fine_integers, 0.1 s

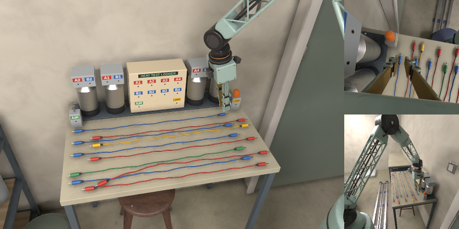R 286 -646 73, -23 -1 -97, -3 100 -1, 24. Base. Camera 772 299 847, -20 -75 -63, -97 22 4
28603,-64561,7283,381,-29088,139,2409,0,0,0

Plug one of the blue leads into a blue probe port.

27206,-64723,6443,-207,-29167,-66,2409,-5,-1,0
